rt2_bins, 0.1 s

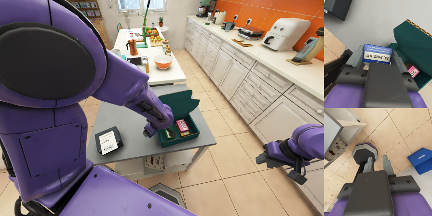R 399 -320 1009, 1 -1 -100, 0 -100 1, 29. L 382 194 980, 16 36 -92, 93 -36 2, 79. Base. Head 22 49. Camera 123 29 1496, 61 25 -75, 37 -93 0

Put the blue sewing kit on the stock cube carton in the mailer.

0 128 128 128 128 128 128 177 139 114 126 134 125 107 53 128 128 128 128 128
